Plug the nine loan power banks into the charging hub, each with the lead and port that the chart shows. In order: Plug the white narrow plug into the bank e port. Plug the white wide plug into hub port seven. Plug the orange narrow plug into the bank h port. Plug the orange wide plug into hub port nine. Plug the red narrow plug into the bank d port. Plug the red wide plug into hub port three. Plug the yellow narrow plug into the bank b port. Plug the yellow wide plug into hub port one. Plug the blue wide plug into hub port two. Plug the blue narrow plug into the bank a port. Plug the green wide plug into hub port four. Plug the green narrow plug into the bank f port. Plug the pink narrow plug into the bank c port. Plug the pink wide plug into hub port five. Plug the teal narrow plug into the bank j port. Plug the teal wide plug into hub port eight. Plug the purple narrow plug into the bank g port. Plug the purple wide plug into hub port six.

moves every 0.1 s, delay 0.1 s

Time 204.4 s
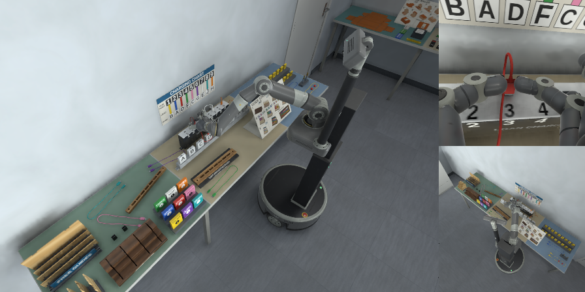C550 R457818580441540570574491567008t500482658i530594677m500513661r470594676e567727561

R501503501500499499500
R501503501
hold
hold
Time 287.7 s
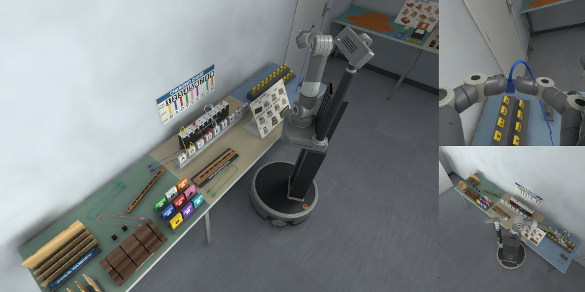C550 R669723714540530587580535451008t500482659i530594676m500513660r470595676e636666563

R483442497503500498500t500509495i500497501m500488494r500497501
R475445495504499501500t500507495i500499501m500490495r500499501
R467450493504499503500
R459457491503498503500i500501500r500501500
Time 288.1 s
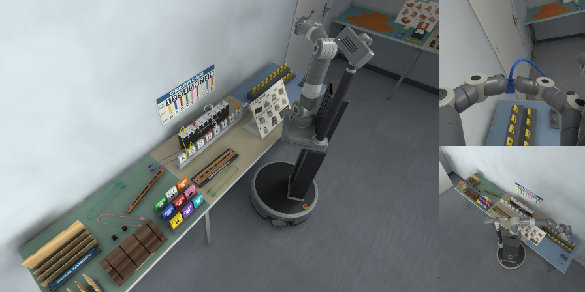C550 R660698712540526588581536453008t500482658i530593677m500513661r470593677e638666555

R453462489501497503500t500508495i500501499m500488493e500500488
R449469487499497503500t500509495m500486492r500501499
R447475487498496502500t500510494m500484490
R444480487496495500500t500511493m500482488
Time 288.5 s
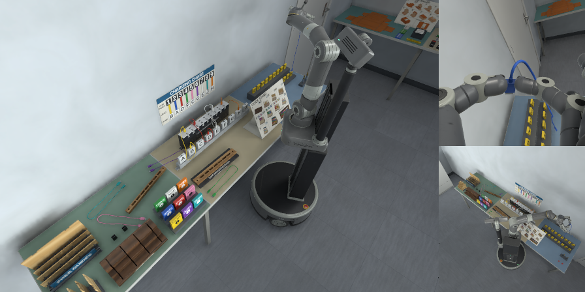C550 R638683707534527590581540457008t500482658i530594676m500513661r470594677e639666549

R444481487495496499500t500513492m500480487
R443482486495495498500t500514491m500478485
R444483484495495497500
R445484481496495495500
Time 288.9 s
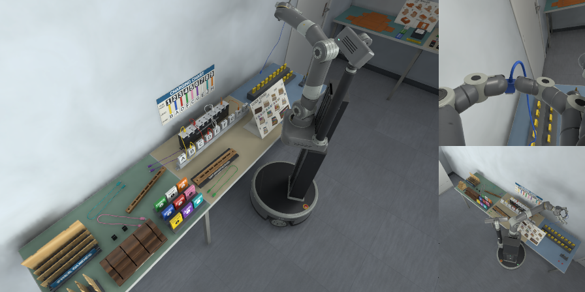C550 R613675701528533590585536460008t500482658i530594676m500513661r470594676e638666550

R445486478496494494500
R445489475497494493500
R447491472498495493500
R449494469499496493500
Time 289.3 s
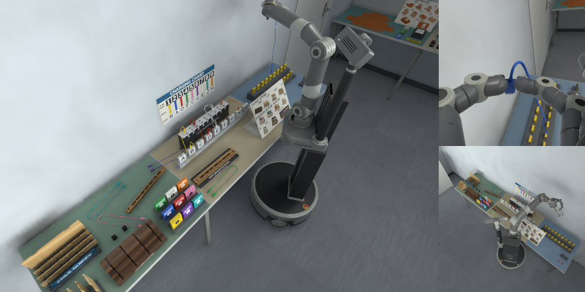C550 R589669690524535590591525466008t500482658i530594676m500513661r470594676e635666553

R449496466499496494500
R451499464500497496500
R453500462500497497500
R455502460501497497500
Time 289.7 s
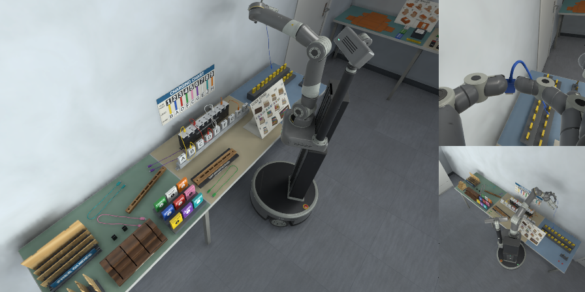C550 R567668675522534591594517471008t500482658i530594676m500513661r470594676e631666555

R457503458501497497500
R459504455501495498500
R464504457501494498500
R479503473
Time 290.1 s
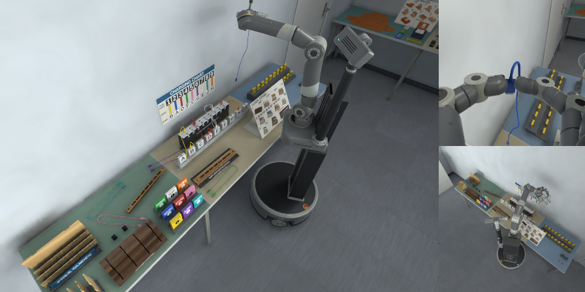C550 R548669656517532593596514478008t500482658i530594676m500513661r470594676e627666556

R493502492500499500500
R500501502
Rt500511494i500499501m500482489r500499501
Rt500507496i500498501m500488493r500498501
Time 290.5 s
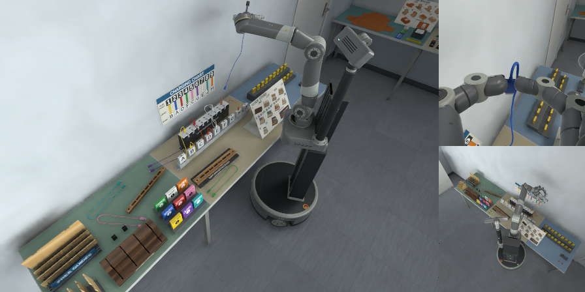C550 R545670652515532594597513480008t500482658i530594676m500513661r470594676e626666556

Rm500489493r500499501
Ri500499500
R497501496500499500500i500501500r500501500
R486504476500496499500
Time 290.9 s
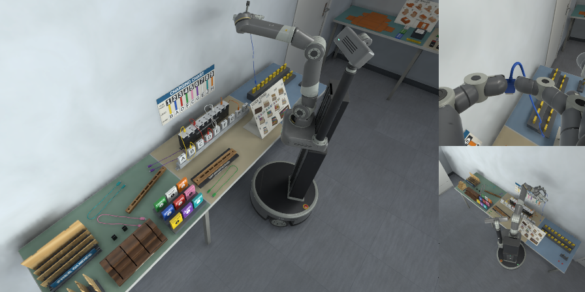C550 R545670651515532594597513480008t500482658i530592677m500513661r470593677e626666556

R475507455500494498500
R472508444501492498500m500488493
R474510444500492498500
R478511445500492498500t500509495m500486491
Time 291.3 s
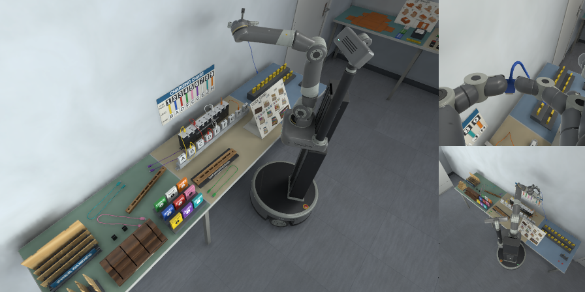C550 R534673632506531595599511490008t500482658i530594677m500513661r470594677e626666554

R480512445499491498500t500510494m500484490
R482513443499490498500t500511493m500482488
R485514443499490499500t500512493m500480487
R489519445500490498500t500514492m500478485
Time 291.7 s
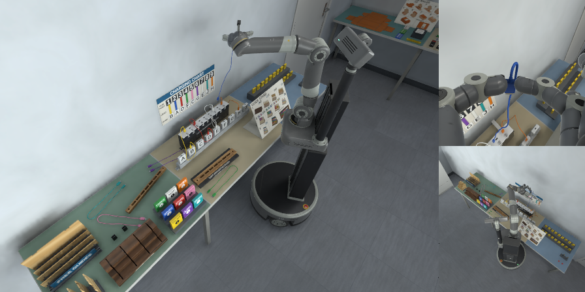C550 R525678607493532595600508504008t500482658i530594677m500513661r470594677e627666551

R494523446501490496500
R502528447502490495500
R509532450503490495500
R517536455504490495500
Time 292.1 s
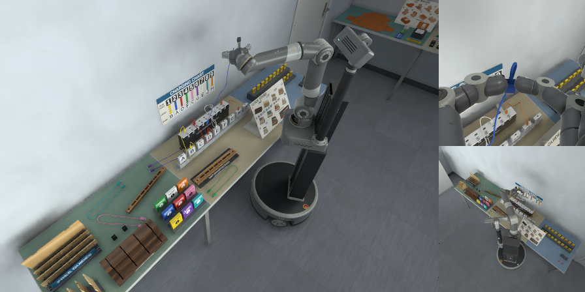C550 R524690583480529594598502520008t500482658i530594677m500513661r470594677e631666548

R522539459504490494500e524501488
R526541463504490494500
R529542467504490495500
R528545469503490494500
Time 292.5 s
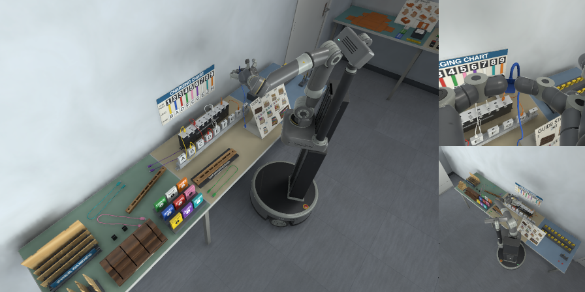C550 R533707565468524591593493535008t500482659i530594677m500513661r470594677e641666543

R525548472502489493500
R519552475501489491500
R513554480499490489500
R504556486495493488500
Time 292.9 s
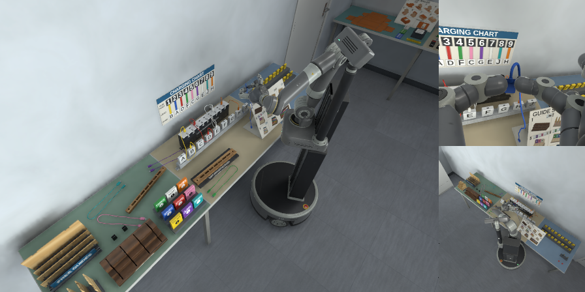C550 R543729553455525586585481550008t500482659i530594677m500513661r470594677e648667542

R495558492491497488500
R484557498488501488500
R474554502487504490500
R465548505487505494500
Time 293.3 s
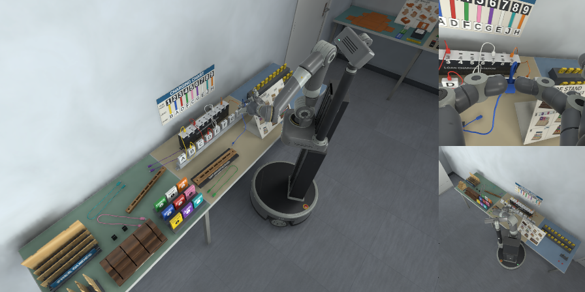C550 R539754550458543580579474555008t500482659i530594677m500513661r470594677e633666545

R459543507489504497500
R454537509494499502500
R449531511498493506500
R447526512499491507500
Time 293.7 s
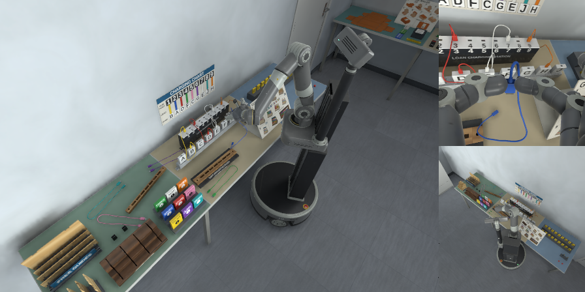C550 R521773554462553576581479555008t500482659i530594677m500513661r470594677e605671551

R446522513500490508500
R444519514500489509500
R444517514499489509500e470519519
R444515515500488509500e471520522
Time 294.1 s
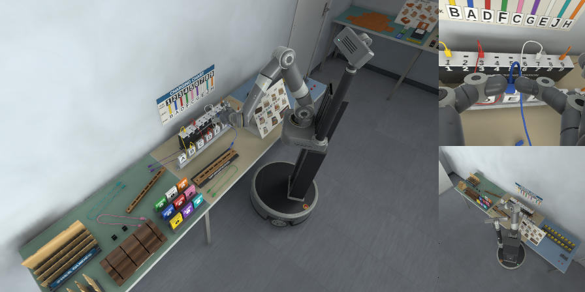C550 R496783559447548570574487566008t500482659i530594677m500513661r470594677e588679556

R444515517499488509500e474521522
R447518517495494507500e473523520
R450522517492500504500e472527518
R450525516492501500500e473529519
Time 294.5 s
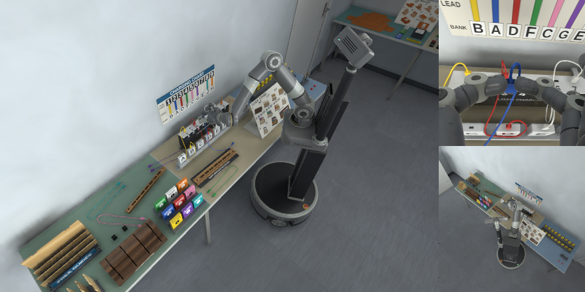C550 R473791566436546562569497573008t500482659i530594677m500513661r470594677e574689565

R452527515494499497500e473532518
R457531511503496500500e470537507
R464534506510495503500e467542495
R477533499509496503500e474536492
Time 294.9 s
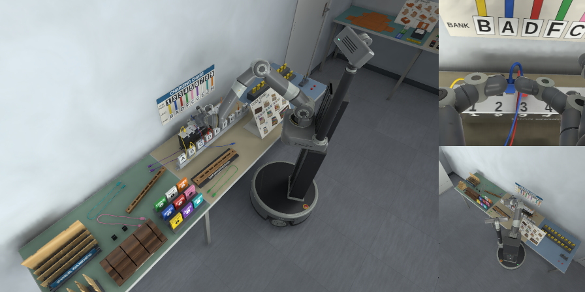C550 R453806572436548561568497573008t500482659i530594677m500513661r470594677e561704571

R489525497e483525494
R497512499
R498502500501499501500
Rt500511493i500499500m500483490r500499500
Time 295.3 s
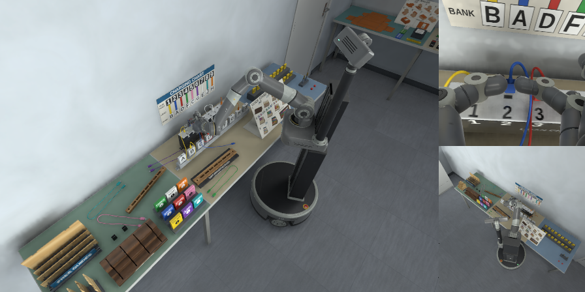C550 R449815571434543562566494575008t500482659i530594677m500513661r470594677e552716568

Rt500507495i500498501m500489494r500498501
Ri500499500r500499500
hold
R500499500i500501499r500501499
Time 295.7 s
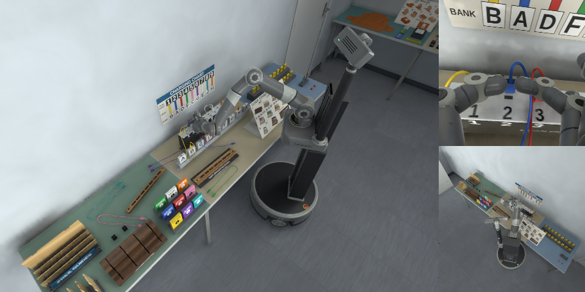C550 R449815571434542562566494575008t500482658i530592677m500513661r470593677e552716568

R500498501
hold
hold
Ri500502499r500502499
Ri500513494r500513493
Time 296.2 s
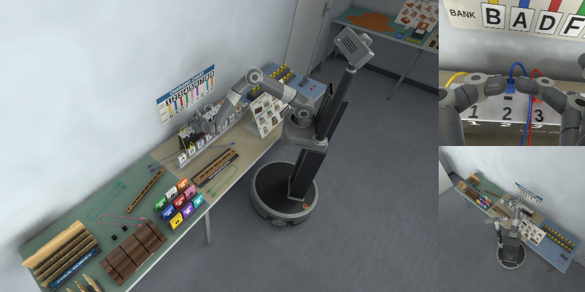C550 R448814571434542562566494575008t500482658i530594676m500513661r470594676e552716568

Ri500513493
Ri500513493r500513493
Ri500512492r500512492
Ri500512492r500512492
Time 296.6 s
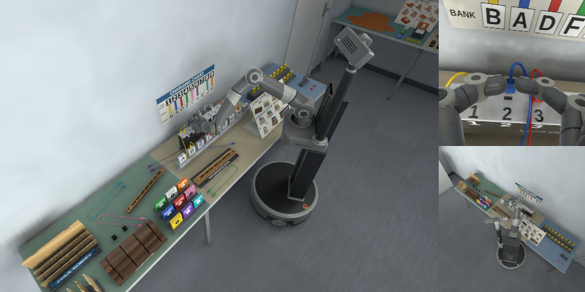C550 R448814571434542562566494575008t500482658i530607669m500513661r470607669e552716568

Ri500512491r500512492
Ri500509493
Ri500507495r500507495
hold
